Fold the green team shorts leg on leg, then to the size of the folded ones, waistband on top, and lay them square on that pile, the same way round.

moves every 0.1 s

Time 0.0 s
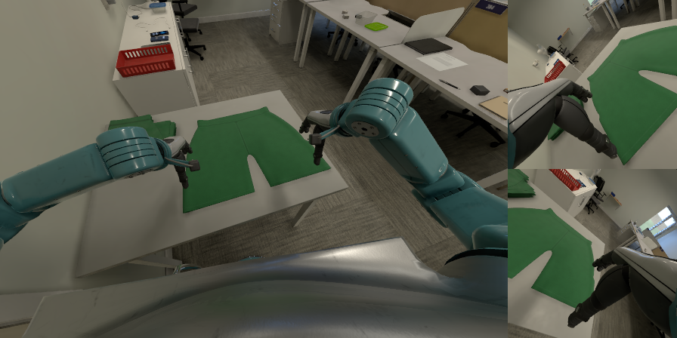C557 R540593329500600500485500599096t515488623i521606624m504606625e602584283 L452603316500600500515500401096t515512623i521394624m504394625e388569266 E492557

hold
E508499
E529497
E559493
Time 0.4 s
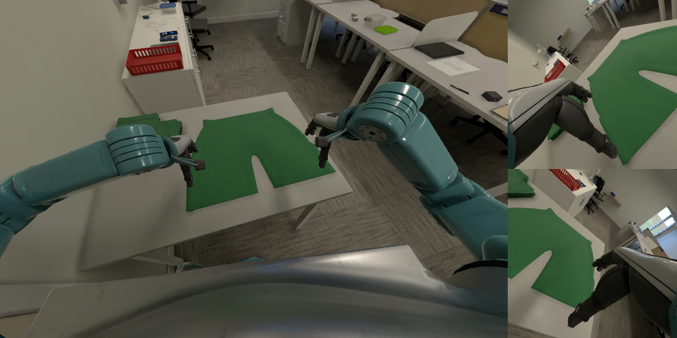C557 R546593326500600500492500600096t515488623i521606624m504606625e605584276 L457603319500600500508500400096t515512623i521394624m504394625e390570274 E495557

E591490
E619486
E639484
E649483
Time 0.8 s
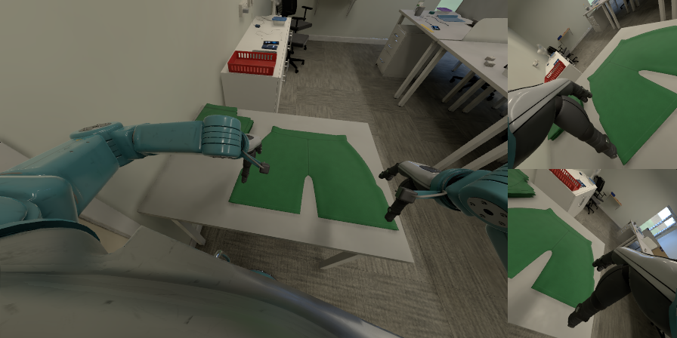C553 R587594290500600500542500591096t515488623i521606624m504606625e613585218 L506604328500600500458500409096t515512623i521394624m504394625e425571322 E525553

E649483
E638484
E617487
E587490
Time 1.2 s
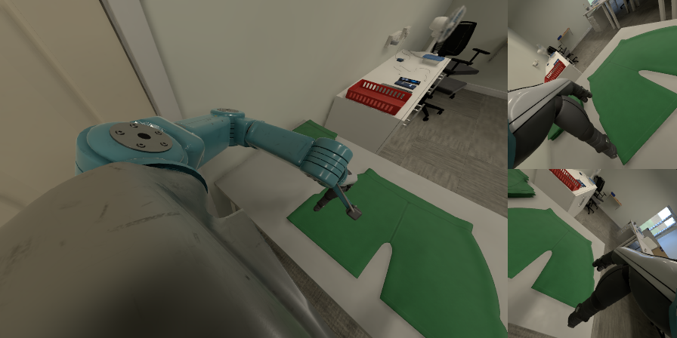C550 R605596232500600500585500553096t515488623i521606624m504606625e588586157 L559605308500600500415500447096t515512623i521394624m504394625e488572347 E558550

E553494
hold
hold
hold
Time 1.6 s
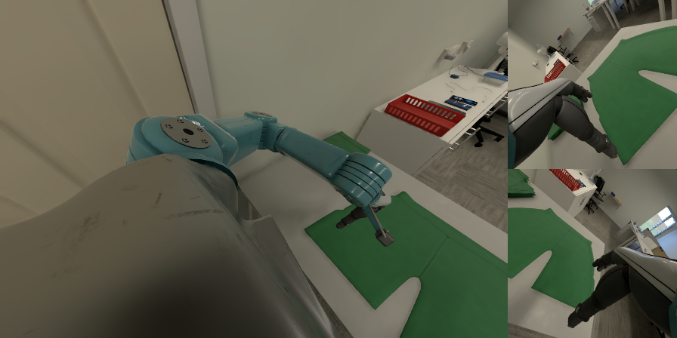C549 R605596218500600500591500541096t515488623i521606624m504606625e578587146 L569606299500600500409500459096t515512623i521394624m504394625e503572347 E566549

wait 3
E499500
E487501
E462503
E429506
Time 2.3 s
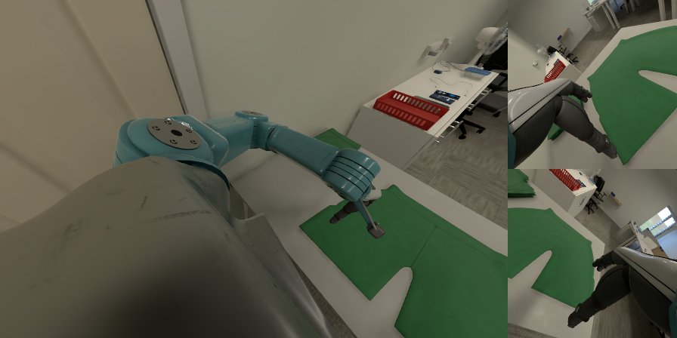C549 R605596227500600500587500549096t515488623i521606624m504606625e585586153 L562606305500600500413500451096t515512623i521394624m504394625e493572347 E561549

E397508
E372510
E356511
E351512
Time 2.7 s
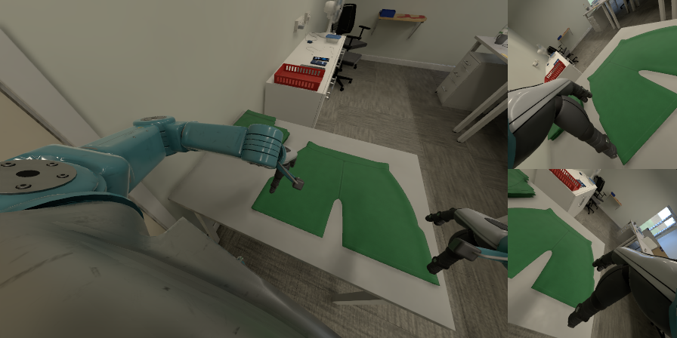C552 R591595283500600500549500587096t515488623i521606624m504606625e612586209 L513605327500600500451500413096t515512623i521394624m504394625e432571327 E529552

E357511
E374510
E401508
E435505
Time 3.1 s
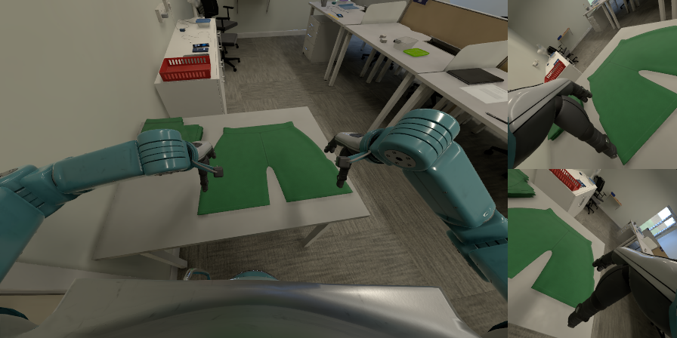C554 R552594322500600500498500600096t515488623i521606624m504606625e607585269 L463604321500600500502500400096t515512623i521394624m504394625e393571280 E499554

hold
hold
hold
hold
hold
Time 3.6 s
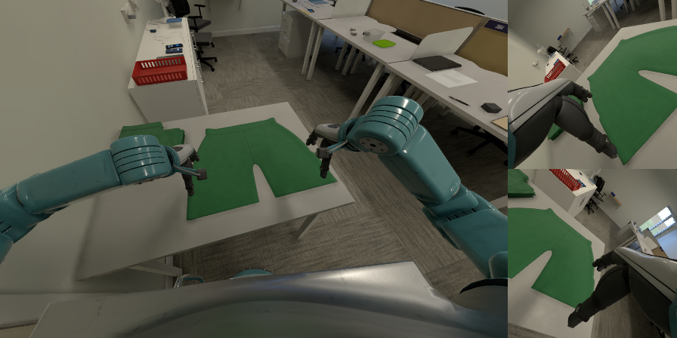C554 R545594326500600500490500599096t515488623i521606624m504606625e604585278 L456604318500600500510500401096t515512623i521394624m504394625e390570271 E494554

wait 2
B501499503
B502495512
B504491523
B507486535
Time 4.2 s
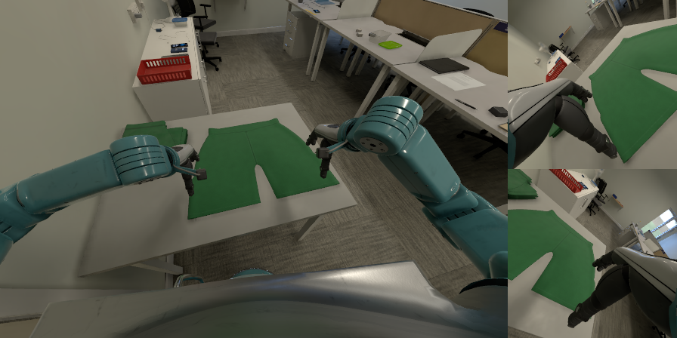C554 R545594326500600500490500599096t515488623i521606624m504606625e604585278 L456604318500600500510500401096t515512623i521394624m504394625e390570271 E494554

B509482545
B511479554
B513476562
B515474568
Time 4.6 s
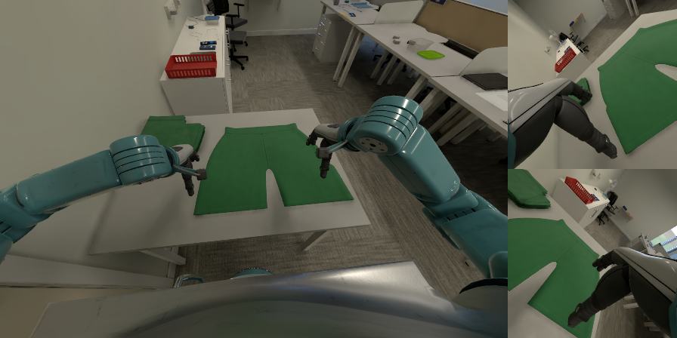C554 R545594326500600500490500599096t515488623i521606624m504606625e604585278 L456604318500600500510500401096t515512623i521394624m504394625e390570271 E494554

B516472573
B516471576
B516471577
B516472576
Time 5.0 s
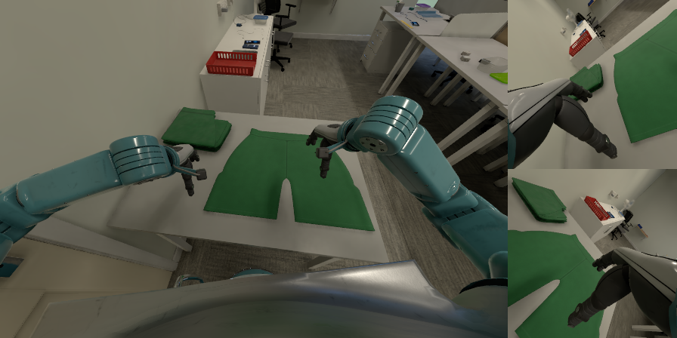C554 R545594326500600500490500599096t515488623i521606624m504606625e604585278 L456604318500600500510500401096t515512623i521394624m504394625e389570271 E494554

B516472573
B515474569
B513476563
B511479555
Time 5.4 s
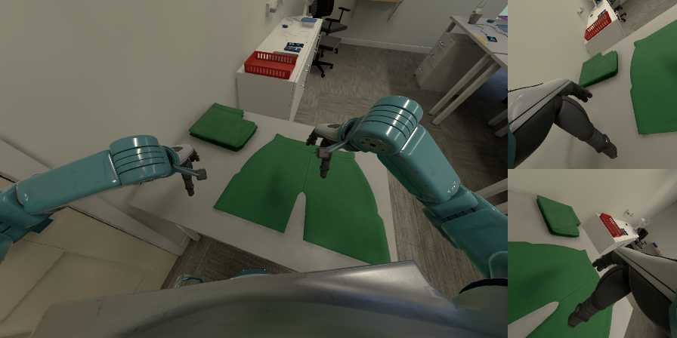C554 R544594326500600500490500599096t515488623i521606624m504606625e604585278 L456604318500600500510500401096t515512623i521394624m504394625e389570271 E494554

B509482546
B508486536
B505490526
B503495514
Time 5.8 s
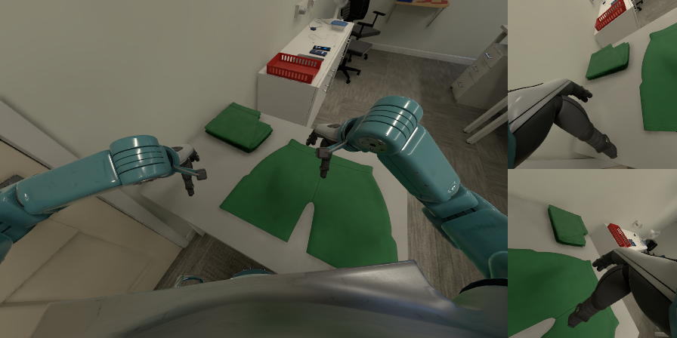C554 R544594326500600500490500599096t515488623i521606624m504606625e604585278 L456604318500600500510500401096t515512623i521394624m504394625e389570271 E494554

hold
hold
hold
hold
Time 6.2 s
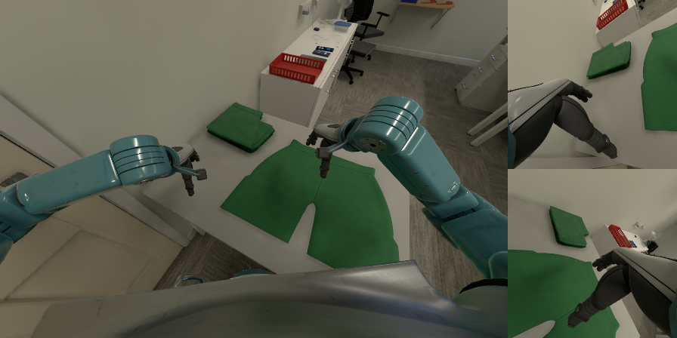C554 R545594326500600500490500599096t515488623i521606624m504606625e604585278 L456604318500600500510500401096t515512623i521394624m504394625e390570271 E494554

hold
R500503500e499504500 L500503500e502508499
R500509500e498512501 L500510500e504521498
R500517501e497520502 L500517500e505532498
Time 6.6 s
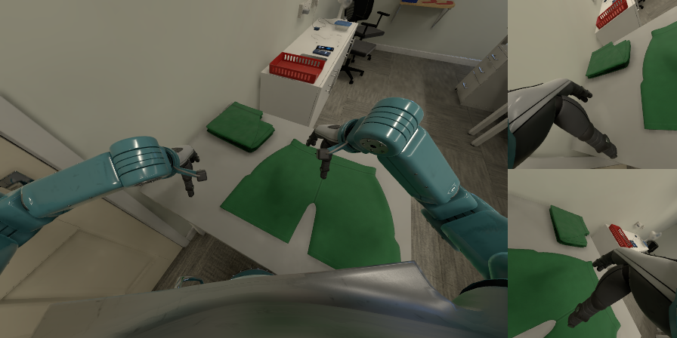C554 R545594325500600500490500599096t515488623i521606624m504606625e604584277 L456604317500600500510500401096t515512623i521394624m504394625e390572270 E494554

R500522501e497525502 L500522501e506537498
R500526501e498527500 L500526501e506539497
R500527500e499527499 L500527500e505537497
R500524500499500500500e499525502 L500524500500500500500e504534499
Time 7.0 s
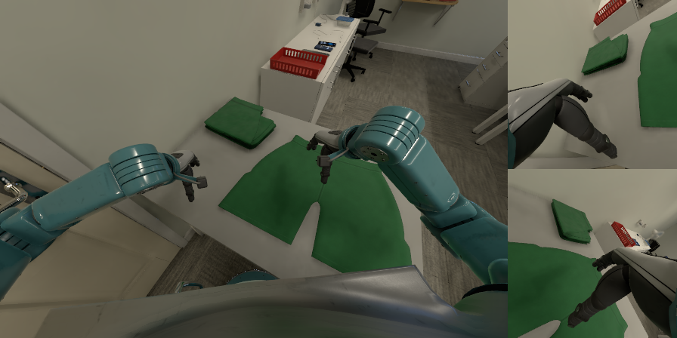C554 R545596323500600500490500599096t515488623i521606624m504606625e604586274 L456606314500600500510500401096t515512623i521394624m504394625e393579266 E494554

R500522500e498524504 L500521500e504531501
R500521500e498524504 L500521500e504530502
R500521501e496526503 L500521500e504530502
R500522502e495527503 L500520500e504530502
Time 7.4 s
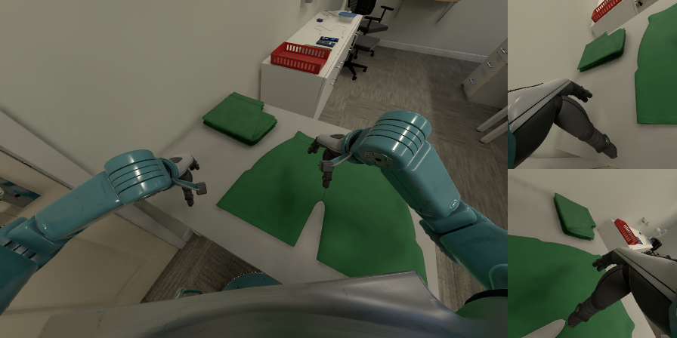C554 R545596319500600499490501599096t515488623i521606624m504606625e603588272 L457606311500600500510500401096t515512623i521394624m504394625e395583262 E494554

R499525502499500500500e496527503 L500521500e505531502
R499528503498500500500e498526503 L500522500e505532502
R500529503497500500500e499525504 L500522500e506532501
R500529503497500499500e499524504 L500521500e507533501
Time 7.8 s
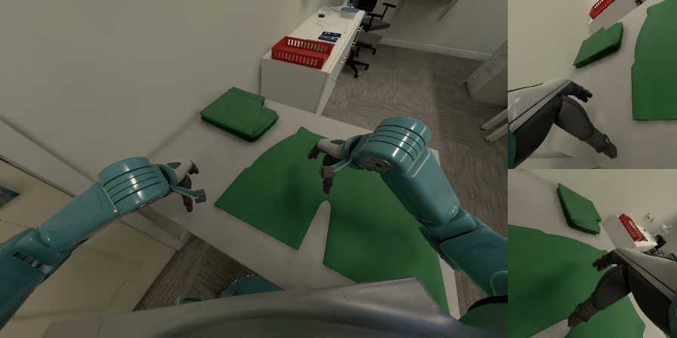C554 R546598316500600496490504599096t515488623i521606624m504606625e602590269 L457605307500600500510500401096t515512623i521394624m504394625e397587259 E494554

R500527503498500499500e499523504 L500519500e508533501
R500522502498500500500e499522507 L500515500e509532504
R500513501e499516507 L500509500e510526504
L500503499e508515500
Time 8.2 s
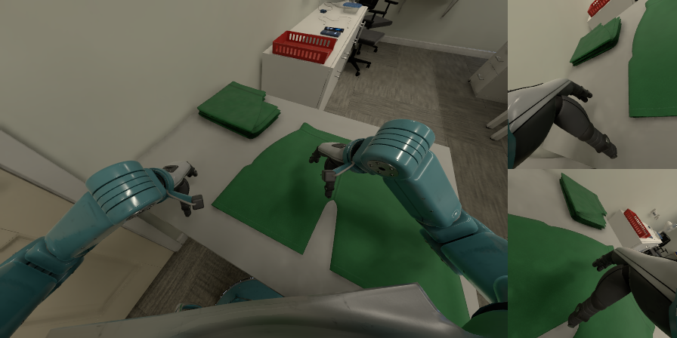C554 R546598313500600493490507599096t515488623i521606624m504606625e602591268 L457603303500600500510500401096t515512623i521394624m504394625e401592256 E494554

hold
L500500499
hold
L500501501
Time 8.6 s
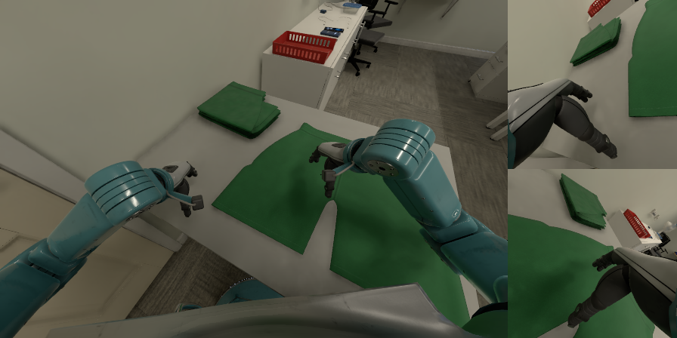C554 R546598314500600494490506599096t515488623i521606624m504606625e602591268 L457603303500600500510500401096t515512623i521394624m504394625e402593256 E494554

R500501501m500499500 L500501500500501500500
R500501504500499500500e503496501 L501501500500503500500
R501501507t500501500i500499500e508492503 L502501500500506500500t500499500i500501500
R502502511500498500500t500506502i500496501m500498500e511488504 L503501500500510500500t500493502i500504501m500502500
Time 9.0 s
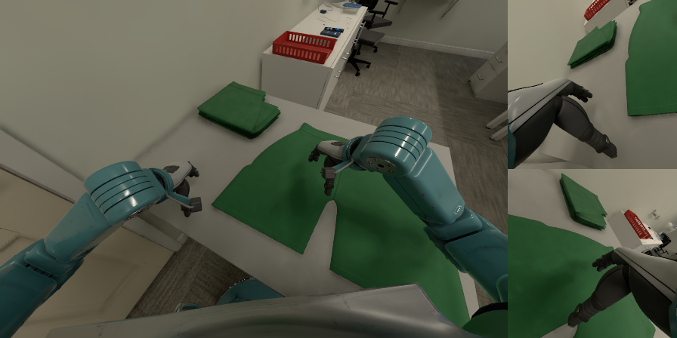C554 R546599316501600494489506599096t515489623i521604625m504605625e604589269 L458603303500600500504500400096t515511623i521395625m504394625e401593256 E494554

R502502514501497500500t500503501i500497501m500497500e511487504 L504501500500513500500t500497501i500503501m500504500
R502502517501497500500e507491504 L505501500500515500500
R502502519501497500500t500501500i500498500m500497500 L506502500500516500500t500499500i500502500m500503500
R502502520500496501500t500504501i500496501m500499500 L506501501500517500500t500496501i500503501m500501500
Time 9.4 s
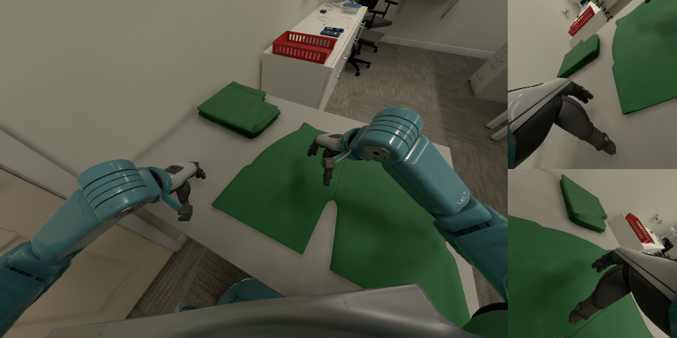C554 R547599323501600494484506599094t515492624i521601625m504602625e607585271 L460604303500600500481500402094t515507624i521399625m504398625e397591254 E494554

R502502519500496501500t500501500i500499500m500499500 L505501500500517499500t500499500i500501500m500501500
R502503519501497500500t500504501i500498501m500498500 L505501500500517499500t500497500i500502500m500502500
R502503519501497500500t500513502i500492501m500495500 L505502500500517500500t500487502i500509501m500505500
R503503520501496500500t500503500i500497500m500496500 L505502500500517500500t500498500i500502500m500504500
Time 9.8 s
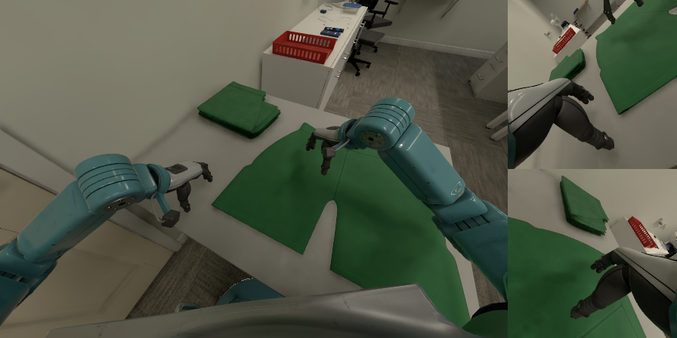C554 R548601331501600495479505598081t515501626i521595627m504599625e606584273 L462604303500600500457500410081t515500626i521405626m504401625e393588253 E494554

R503502520501496500500t500500499i500499499m500495500 L506501500500517500500m500501500
R502502519501496500500i500502499m500499500 L506501500500517500500t500492500i500505500m500504500
R502502519501497500500t500509501i500494501m500495500 L505502500500517500500t500500499i500501499
R502502519501497500500t500499500i500501500m500499500 L505502500500517499500t500499499i500502499m500504500
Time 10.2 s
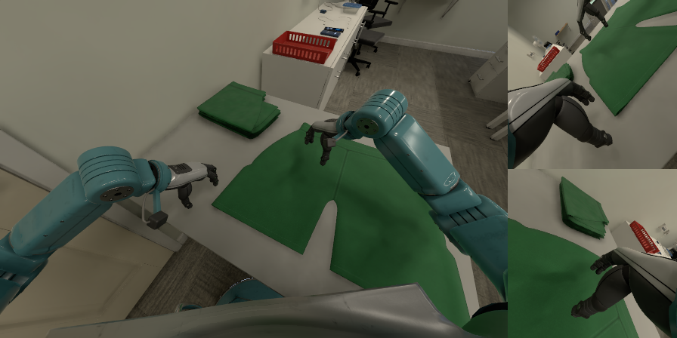C554 R549601340501600496474504596077t515502625i521593626m504594625e605583275 L465605303500600500435500424077t515498625i521407626m504405625e391586253 E494554

R502502519501496501500t500502499i500498499m500496500 L505501500500517499500t500496500i500503500m500503500
R503503519501496501500i500500499 L505501500500517500500t500501500i500501500m500501500
R503502520501497500500i500498499m500496500 L506502500500517500500t499500500i500501500
R502502519501497500500t500502500i500498500m500499500 L506502500500517500500t500492500i500506500m500504500
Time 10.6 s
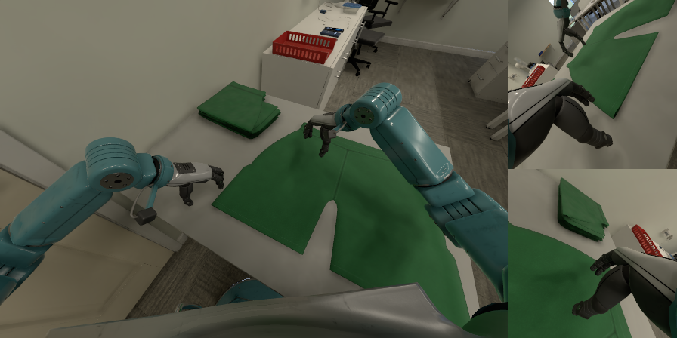C554 R550602348501600497468503595075t515502624i521592625m504591625e603582278 L467605303500600500418500442075t515497625i521409625m504407625e390584255 E494554

R502502519501497500500t500512501i500492501m500495500 L505501500500517500500t500499499i500503500
R503503519500496500500t500504500i500496500m500497500 L505501500500517500500t500498499i500503500m500505500
R502502520501496500500t500507500i500495500m500497500 L506501500500517500500t500495500i500505500m500504500
R502502519501497500500t500498499i500502499 L506502500500517500500t500499500i500500499m500501500
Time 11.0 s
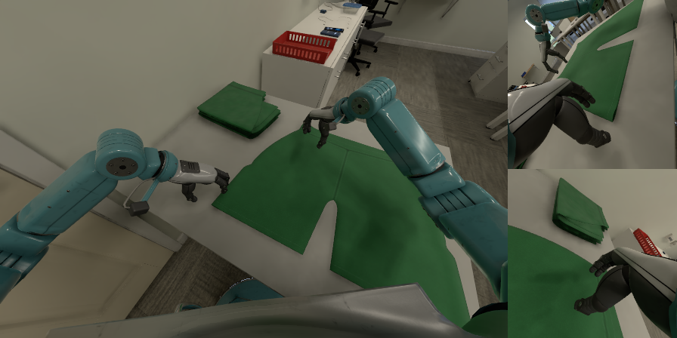C554 R551603357501600498463503593063t515509625i521586626m504588625e601581281 L470606303500600500406500465063t515491624i521415626m504413625e391582258 E494554

R502502519501497500500t500501500i500497500m500496500 L505501500500517500500t500499500i501500500m500501500
R502503519501496500500t500507500i500495500 L505501500500517500500t500491500i500505500m500504500
R502502520501496500500t500501500i500499500m500499500 L506501500500517500500t500497500i500504500
R503502519501497501500t500501500i500499500m500499500 L506502500500517500500t500496500m500502500
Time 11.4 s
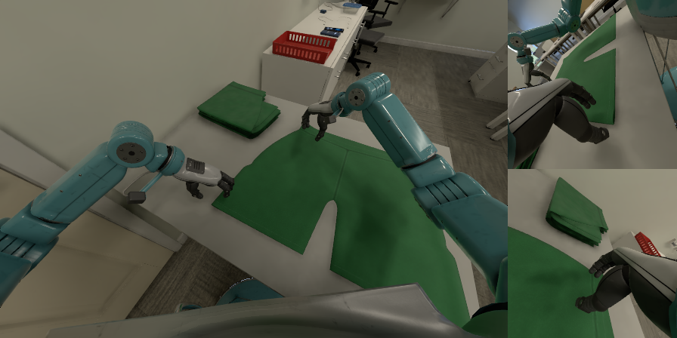C554 R552604365501600498458502591057t515512624i521584625m504585625e598579285 L472606303500600500401500490055t515487625i521418625m504416625e394582262 E494554

R503502519501497500500t500509499i500493499m500495499 L505501501500517500500t501489499i500508500m500505500
R502502519501496500500t500502500i500496500m500496500 L505501500500517500500t500499500i500502500m500504500
R502502520500496500500t500507500i500495500m500497500 L505502500500517500500t500494500i500505500
R503502520501497500500t500498500i500499500 L506502500499517500500t499503500i500499500m500502500
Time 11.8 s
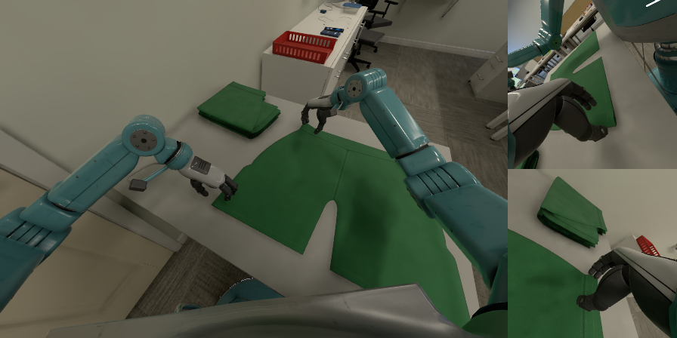C554 R553605373501600499453501588047t516517624i521579625m504581625e594577290 L474607303500600500401500515045t515482624i521422625m504420625e398581267 E494554

R502503518501497500500t500499500 L506501500500516500500t500501500i500501500m499500500
R502502516501497500500t500506499i500496500m500497500 L505501500500514500500t500502500m500503500
R501501514t500501500i500498500m500496500 L504501500500512500500m500501500
R501501511500498500500t500505500i500497500m500498500 L503501500500509500500t500496500i500503500m500501500
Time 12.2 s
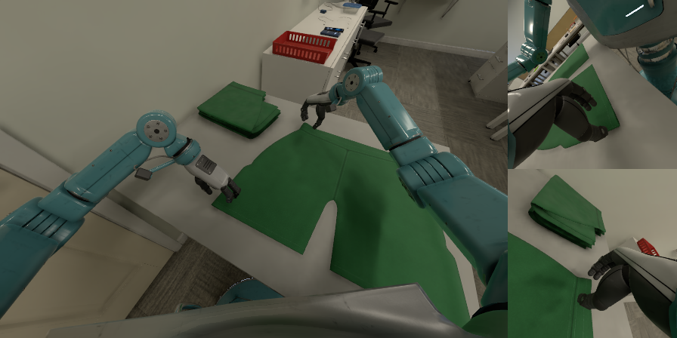C554 R554606380500600500450501587042t516519624i521576625m504578625e590574294 L476607303500600500406500535046t515483624i521423625m504422625e402580271 E494554

R501501507t500498500i500501500m500498500 L502500500500506500500t500499500i500501500m500501500
L500500500m500502500
R500500500501500500500i500501500
Lt500501500
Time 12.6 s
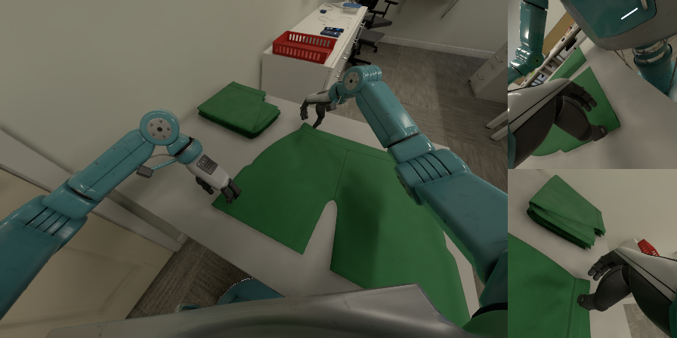C554 R554606381500600500449500586043t515518624i521576625m504576625e588573295 L476607303500600500408500538043t515482624i521424625m504424625e403580273 E494554

R501500500
R501501501 L500501500
Re499495499 Le500496498
Re497491497 L500501500e501492496
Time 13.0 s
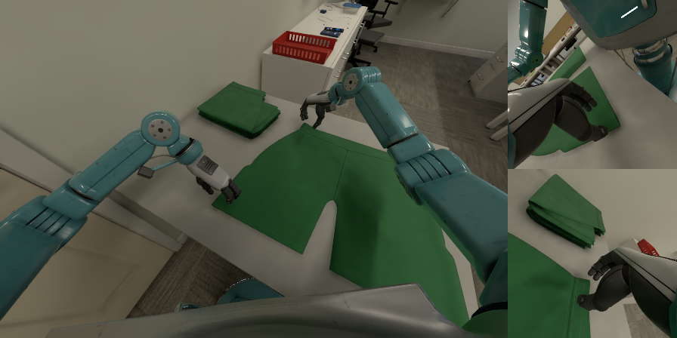C554 R554607382500600500449500586044t515518624i521576625m504576625e588574295 L476609304500600500408500538044t515483624i521424625m504424625e403581273 E494554

R500500499e495488496 Le502489493
Re493486496 Le503488492
Re493484496 Le504487492
R499501500e493485497 L500500500e503487493
